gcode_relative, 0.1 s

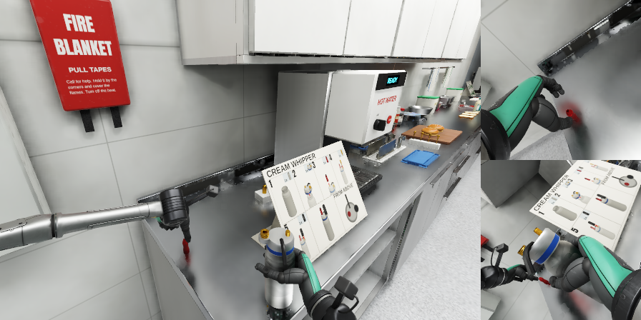R 514 92 115, 16 99 -4, 99 -16 3, 36, tips 16 13 124, 21 69 124, 4 61 124, -12 65 120, -27 81 109. L 575 355 81, 21 -2 -98, -63 -76 -12, 54, tips 15 -12 124, 24 -81 126, 6 -81 125, -10 -40 66, -21 -39 60. Base. Camera 107 27 535, 88 28 -39, 29 -96 -1

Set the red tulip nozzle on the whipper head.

T1 G91 G1 X0.0 Y0.0 Z0.0 A0.0 B0.0 C0.0 S21.6
T2 G91 G1 X-2.0 Y0.0 Z-4.2 A0.0 B0.0 C0.5 S52.3
T2 M100 (thumb) -0.1 -3.1 0.0
T2 M100 (index) 0.0 2.6 0.0
T2 M100 (middle) 0.0 2.0 -0.2
